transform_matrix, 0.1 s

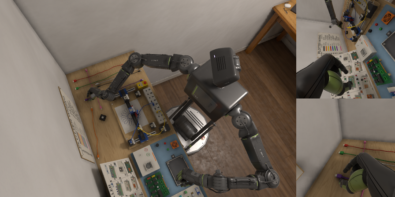R 594 -569 36, 62 -18 -76, -27 -96 0, 9, tips 15 30 124, 15 64 126, 6 43 75, -10 40 66, -21 39 59. L 497 248 246, 67 0 -75, 0 100 0, 12, tips 15 -28 125, 15 -66 126, 7 -43 74, -10 -40 66, -21 -39 60. Base. Camera 661 121 1424, -27 -28 -92, -77 64 3
right matrix: 0.735 -0.272 0.621 0.594 -0.205 -0.962 -0.179 -0.569 0.646 0.005 -0.763 0.036; gripper: 0.009; thumb: 0.015 0.030 0.124; index: 0.015 0.064 0.126; middle: 0.006 0.043 0.075; ring: -0.010 0.040 0.066; little: -0.021 0.039 0.059
left matrix: -0.745 -0.005 0.667 0.497 -0.004 1.000 0.003 0.248 -0.667 0.000 -0.745 0.246; gripper: 0.012; thumb: 0.015 -0.028 0.125; index: 0.015 -0.066 0.126; middle: 0.007 -0.043 0.074; ring: -0.010 -0.040 0.066; little: -0.021 -0.039 0.060
base: 0.000 0.000 0.000

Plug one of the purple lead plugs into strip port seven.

right matrix: 0.738 -0.247 0.629 0.602 -0.190 -0.969 -0.158 -0.574 0.648 -0.003 -0.762 0.025; little: -0.022 0.039 0.060
left matrix: -0.745 -0.005 0.667 0.497 -0.004 1.000 0.003 0.248 -0.667 -0.001 -0.745 0.246; thumb: 0.015 -0.027 0.125; middle: 0.006 -0.043 0.073; ring: -0.010 -0.041 0.065; little: -0.022 -0.039 0.059
